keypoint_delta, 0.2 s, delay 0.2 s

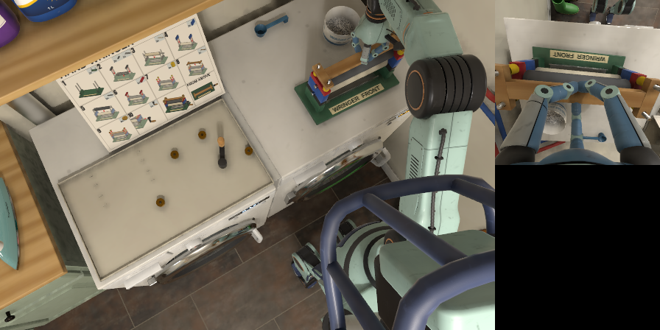R 340 928 599, 12 98 -18, -99 11 -7, 17, tips 0 -5 144, 5 3 144, -34 17 145. Base. Camera 1125, 0 96 29, 100 0 0

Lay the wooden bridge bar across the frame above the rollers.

R500498501496500499504499499t500520487i474484476m530486488 B500500500
